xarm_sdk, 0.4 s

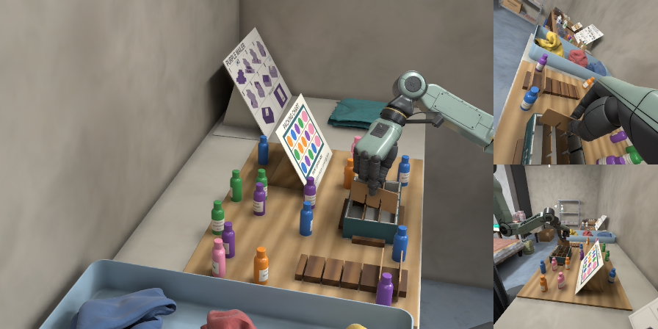R 504 -181 143, 9 5 -99, 92 38 10, 0, tips 19 47 148, 22 63 150, 8 54 76, -13 52 67. Base. Camera 1314 937 908, -35 -82 -46, -92 39 0
arm.set_servo_cartesian([504.2, -181.4, 143.3, 174.3, -0.5, 112.3])
arm.set_gripper_position(0)
arm.move_thumb(19.3, 46.6, 148.4)
arm.move_index(22.2, 62.9, 150.4)
arm.move_middle(8.1, 53.8, 75.6)
arm.move_ring(-13.3, 52.1, 67.0)
base.move(0.0, 0.0, 0.0)

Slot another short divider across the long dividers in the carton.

arm.set_servo_cartesian([464.2, -232.7, 139.7, 175.0, -0.6, 132.1])
arm.move_thumb(20.7, 58.3, 143.9)
arm.move_index(23.9, 49.6, 145.4)
arm.move_middle(8.1, 52.9, 76.2)
arm.move_ring(-13.3, 52.2, 67.1)
